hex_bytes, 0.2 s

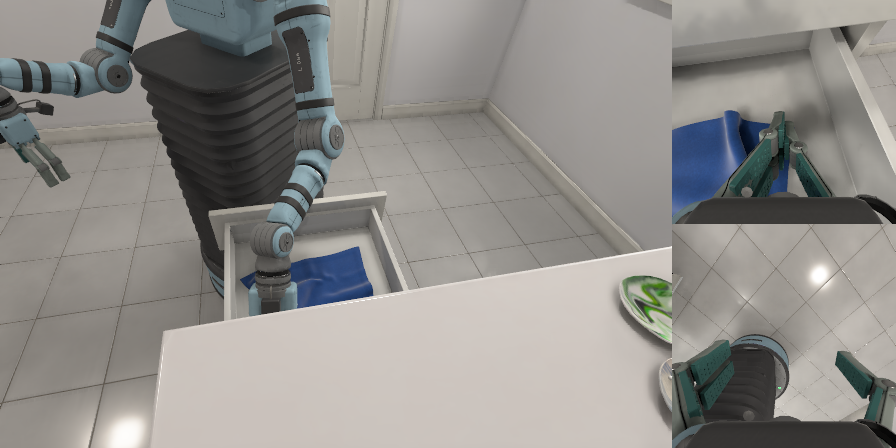R -653 534 636, 0 100 0, -84 0 55, 120. L -87 658 256, 3 77 -64, -100 1 -4, 0. Camera 1270, 3 73 68, 100 -4 0

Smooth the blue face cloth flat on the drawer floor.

80080080080080080000089187D870796882885FF5
